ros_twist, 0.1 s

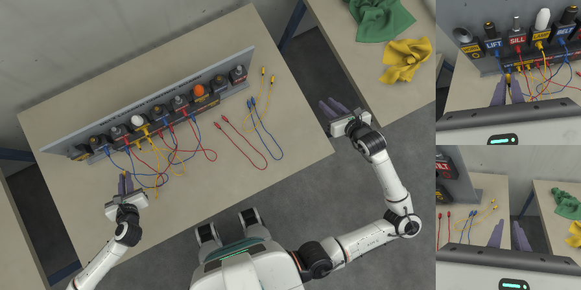R 527 -504 239, 70 -1 -71, -1 -100 0, 26. L 520 276 234, 71 5 -70, 8 -100 1, 12. Base. Camera 398 -32 1284, 11 -4 -99, -34 -94 0

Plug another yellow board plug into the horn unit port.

right_twist: {linear: {x: 0.000, y: 0.000, z: 0.000}, angular: {x: 0.00, y: 0.00, z: 0.00}}
right_gripper: {position: 0.026}
left_twist: {linear: {x: 0.014, y: 0.206, z: 0.004}, angular: {x: 0.00, y: 0.02, z: 0.12}}
left_gripper: {position: 0.000}
cmd_vel: {linear: {x: 0.000, y: 0.000}, angular: {z: 0.00}}
